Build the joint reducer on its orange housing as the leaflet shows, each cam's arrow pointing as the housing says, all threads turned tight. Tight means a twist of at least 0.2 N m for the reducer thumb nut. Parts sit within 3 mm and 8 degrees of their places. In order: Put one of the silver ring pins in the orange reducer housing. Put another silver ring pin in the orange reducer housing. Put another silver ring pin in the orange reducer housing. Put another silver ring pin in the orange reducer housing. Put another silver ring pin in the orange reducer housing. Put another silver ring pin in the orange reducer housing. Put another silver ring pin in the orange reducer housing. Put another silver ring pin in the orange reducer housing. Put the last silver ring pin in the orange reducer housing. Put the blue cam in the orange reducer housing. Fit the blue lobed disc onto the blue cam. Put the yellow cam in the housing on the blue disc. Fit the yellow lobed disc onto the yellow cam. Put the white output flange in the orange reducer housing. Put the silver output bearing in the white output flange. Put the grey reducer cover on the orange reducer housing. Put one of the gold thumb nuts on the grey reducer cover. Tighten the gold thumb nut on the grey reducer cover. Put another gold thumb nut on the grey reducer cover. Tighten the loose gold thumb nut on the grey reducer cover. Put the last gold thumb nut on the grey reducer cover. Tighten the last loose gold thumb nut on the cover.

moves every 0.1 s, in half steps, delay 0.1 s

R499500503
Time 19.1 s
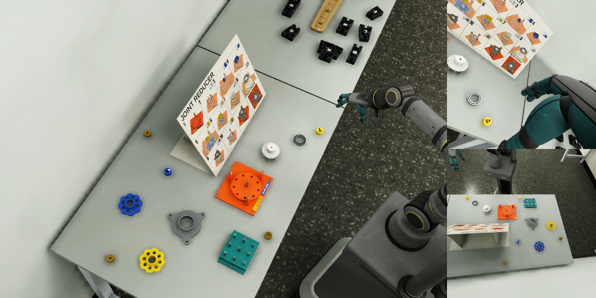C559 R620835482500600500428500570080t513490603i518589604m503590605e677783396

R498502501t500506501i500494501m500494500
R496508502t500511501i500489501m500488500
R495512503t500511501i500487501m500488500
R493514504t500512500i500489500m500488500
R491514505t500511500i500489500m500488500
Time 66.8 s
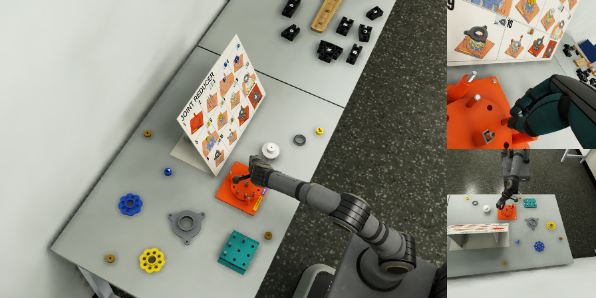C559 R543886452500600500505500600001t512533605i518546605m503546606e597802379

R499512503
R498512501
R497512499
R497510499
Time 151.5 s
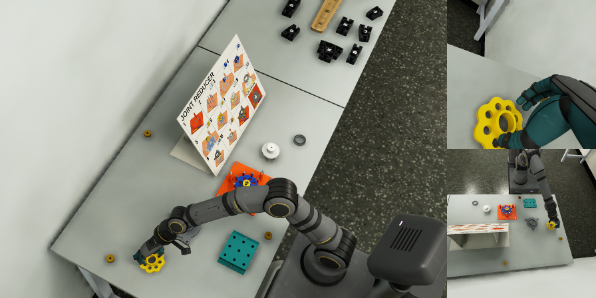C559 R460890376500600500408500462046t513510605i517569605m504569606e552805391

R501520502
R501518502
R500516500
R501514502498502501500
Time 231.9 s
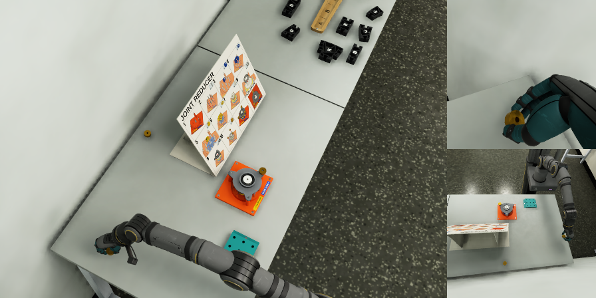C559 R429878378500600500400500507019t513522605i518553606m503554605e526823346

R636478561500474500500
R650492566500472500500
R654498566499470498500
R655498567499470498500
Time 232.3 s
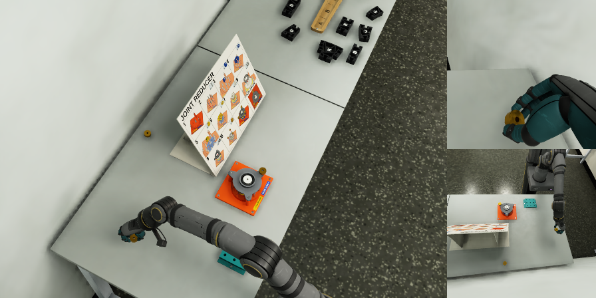C559 R450874388499600500400499494018t513522605i518553606m503554605e538808350

R655500567499470498500
R653500568499470498500
R653500568499470498500
R653500568499470498500
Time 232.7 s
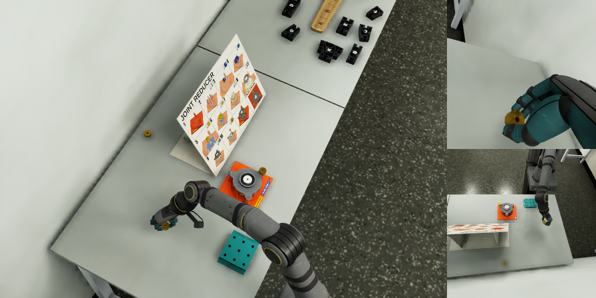C559 R471874397499600500402500481018t513522605i518553606m503554605e551800356

R654500570499470498500
R654500570500470500500
R654500570499470498500
R654500570497470499500
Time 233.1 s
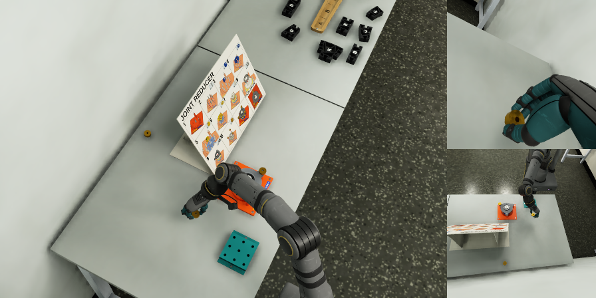C559 R498874409499600501407500463018t513522605i518553606m503554605e561798360

R654500570497470499500
R652502571497470499500
R643502566500472500500
R630504558500476500500
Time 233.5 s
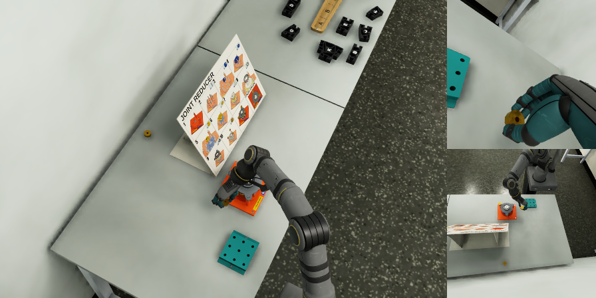C559 R522874419499600500414499449018t513522605i518553606m503554605e568801366

R601506545500482500500t499507498i499495498m501497499
R572510531499486498500
R540508518
hold
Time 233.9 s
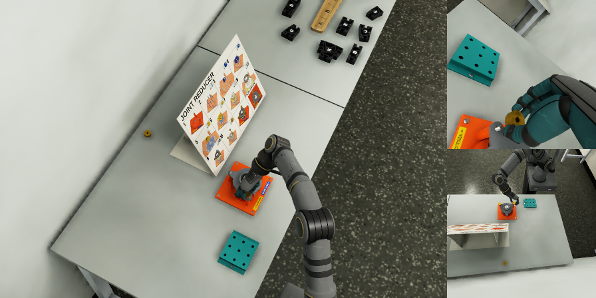C559 R537875426499600500419499441019t512522604i518552605m503554605e573805371

R506502504
hold
hold
hold
hold
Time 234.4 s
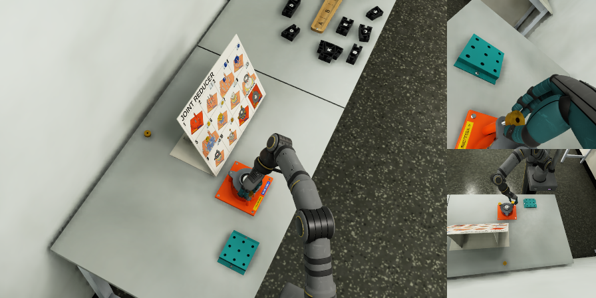C559 R539876427500600500421500439019t512522604i517552605m504554605e574806373

hold
R497500499
Rt501508499
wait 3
R499502498502500499500
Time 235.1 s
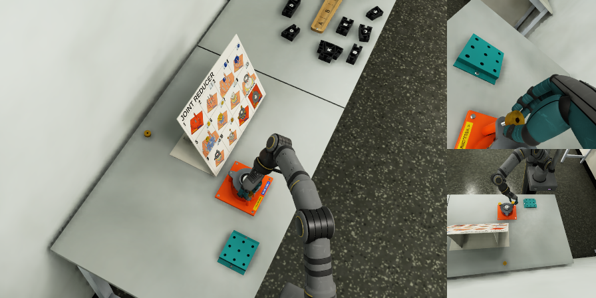C559 R539876427500600500421500439019t512522605i517552605m504554605e574806373

R500506496504500500500
R500508496
R500508496
R499510498
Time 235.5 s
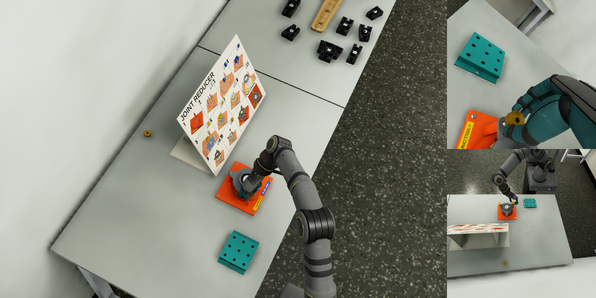C559 R539877426500600501421501439019t512522605i517552605m504554605e574805372

R498510501
R498512501
R500512500
hold
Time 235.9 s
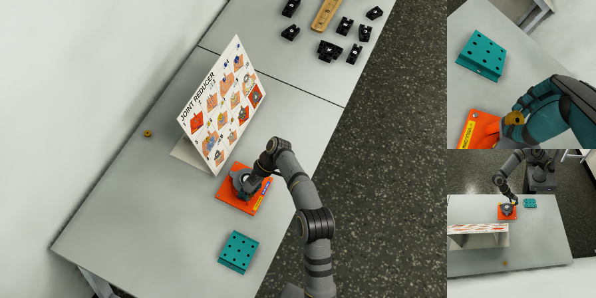C559 R539878426500600502421501439019t512522605i517552605m504554605e574806372

hold
hold
hold
R499500503498548501500
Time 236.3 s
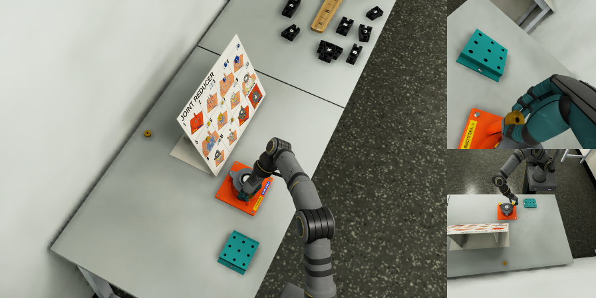C559 R539879426500600502421501439019t513522605i517553605m504554605e574806372

R497500504496596502500
R497500504498638501500
R499500503498648501500
R501500502498612501500
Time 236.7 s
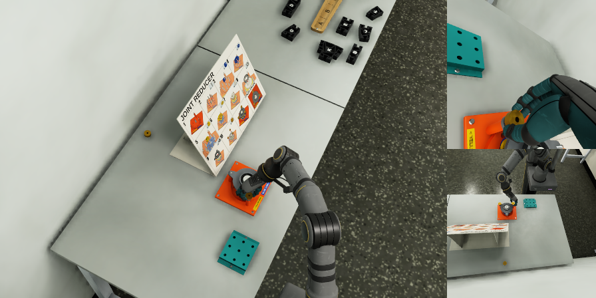C559 R539879426500600501404500473019t513522605i518553605m504554605e576800367

hold
R501500502500526500500t502508498
hold
hold
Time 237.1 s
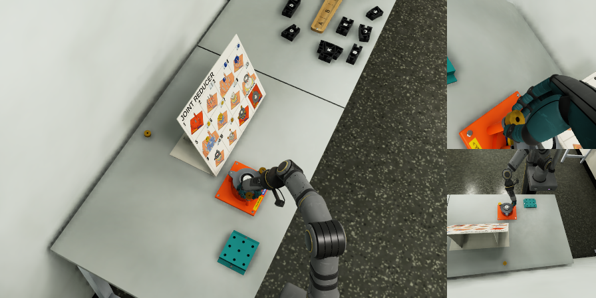C559 R538879427500600500402500521018t513522605i518553605m504554606e576793358

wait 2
Rt500504499i500497499m500498499
Rt499500500i500499500m500499500
Rt500499500i500501500m500501500
Rt500498500i500502500m500502500
Rt500498500i500502500m500503500
Rt500497500i500503500m500503500
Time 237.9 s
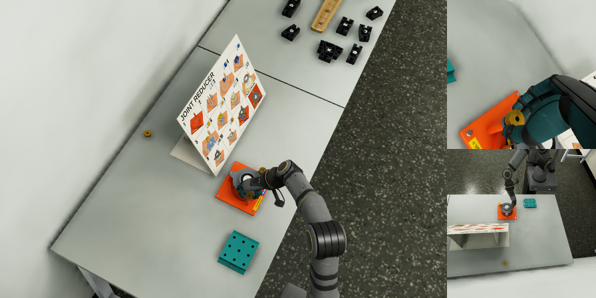C559 R539879427500600500402500522022t513520605i518555606m504556606e576793357

Rt500495500i500508500m500507500
Rt500496500i500507500
Ri500504500
hold
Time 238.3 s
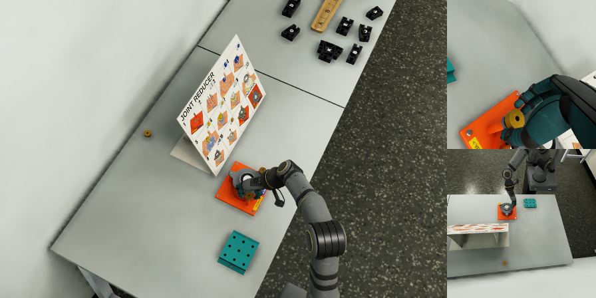C559 R539879427500600500402500522033t513516605i518562606m504562606e576793358

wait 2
R496500502
R488500504
R481500498
R475500486
R470500480
